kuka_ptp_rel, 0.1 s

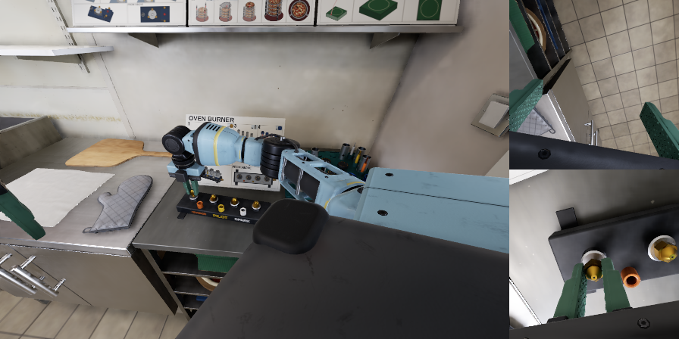R joints 92 41 -71 66 76 -93 -90, 596 -352 74, 0 0 -100, -92 -40 0, 18. L joints 143 16 -99 90 -57 91 -108, 431 31 340, 0 0 -100, 0 100 0, 110. Torso joints 471. Base. Head -55 36. Camera 120 -72 537, 46 -66 -59, -82 -57 0

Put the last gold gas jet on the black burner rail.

R: PTP_REL {A1 -0.08, A2 -0.18, A3 -0.06, A4 -0.36, A5 -0.07, A6 0.19, A7 -0.17}
R: GRIP(0.0)
